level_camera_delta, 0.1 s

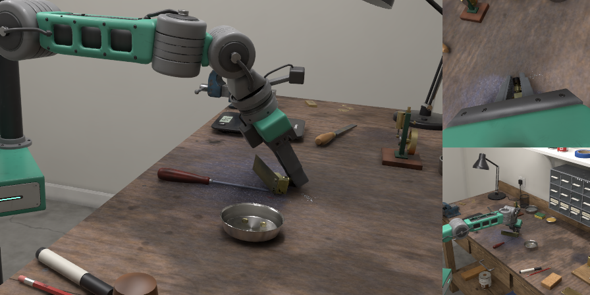R 153 313 839, 52 83 20, 27 5 -96, 20. Camera 338, 2 31 95, 100 -6 0

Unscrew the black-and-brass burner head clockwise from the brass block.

R499502499511502503480
